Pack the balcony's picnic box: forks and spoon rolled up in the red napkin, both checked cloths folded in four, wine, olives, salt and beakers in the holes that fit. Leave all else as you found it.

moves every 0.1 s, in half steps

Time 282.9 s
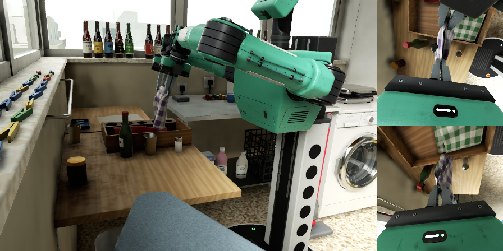C517 R472553553482587454595528516008e493522668 L479552533469595503590528533003e521501441

R432496571498500508500 L433496569498500510500e473494580
R421496564498500510500 L422496562498500510500
R417496546498502510500 L418496545497500512500
R419496529498502510500 L418496526497500512500
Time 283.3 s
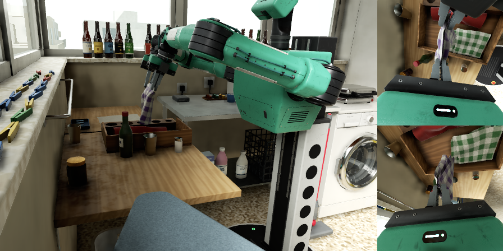C517 R456553566477585452593534515009e502526676 L463552546463593501588534532003e516501457

R419496506497500512500 L417496505497500512500
R418498491497500512500 L416498489498500510500
R414498480498502510500e464490471 L413500478497500512500e493510521
R408498472498502510500e457488465 L406500470497500512500
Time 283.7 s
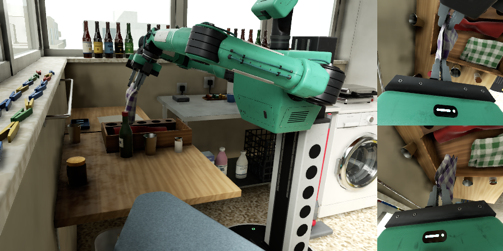C517 R438553565471582451590540515009e497526672 L445552545457590499586541531003e514503464

R409498469495500511500e456492461 L407498468495500511500
R413500469495500511500e456496459 L409500467498500510500
R415500470496500509500 L411502467498500510500
R417500468498500508500 L414504466498498510500
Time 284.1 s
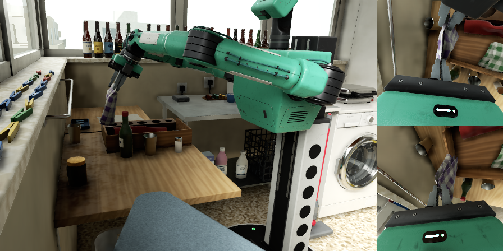C517 R418553559466579448587547514009e488524664 L425552539452588498583547530003e512506469

R421504467498502508500 L419506467498498510500
R429506469498502508500 L429508469498500510500
R448508478496500507500 L446508475498500508500
R466510486497500505500 L465512482497500505500
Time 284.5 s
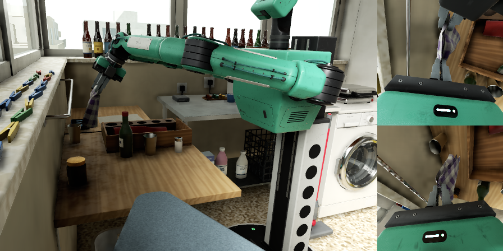C517 R403555553463576447585551513009e481525655 L410554534448585496581551529003e510511475

R483520492 L480522489
R491528494 L491528494
R497528495 L497528495e498516508
R500522498 L499522496
